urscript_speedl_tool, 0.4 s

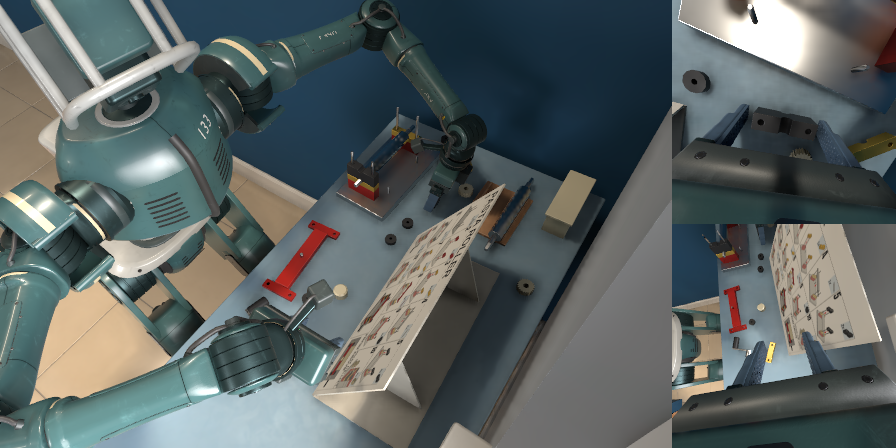R -71 672 312, 28 82 50, 83 5 -55, 50. L 175 931 786, -18 98 11, 48 -1 88, 94. Base. Camera 950, -5 80 60, 100 7 0

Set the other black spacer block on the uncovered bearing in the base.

speedl(in_tool([0.000, 0.000, 0.000, 0.00, 0.00, 0.00]), a=5) # right
rq_move(138) # right
speedl(in_tool([0.000, 0.000, 0.000, 0.00, 0.00, 0.00]), a=5) # left
rq_move(105) # left
set_base([0.000, 0.000, 0.000])
